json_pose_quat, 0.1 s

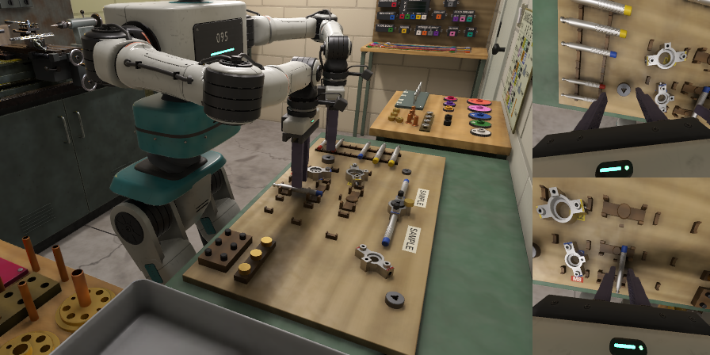R 351 3 57, 0 0 -100, 6 -100 0, 28. L 352 234 77, 0 0 -100, 36 -93 0, 68. Base. Camera 656 -789 483, -40 80 -45, 89 45 0
{"right": {"position": [0.351, 0.003, 0.057], "rotation": [0.001, 1.000, 0.031, 0.000], "gripper": 0.028}, "left": {"position": [0.352, 0.234, 0.077], "rotation": [0.000, 0.983, 0.181, 0.001], "gripper": 0.068}, "base": [0.000, 0.000, 0.000]}

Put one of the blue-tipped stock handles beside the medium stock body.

{"right": {"position": [0.351, 0.003, 0.054]}, "left": {"position": [0.352, 0.234, 0.078]}}
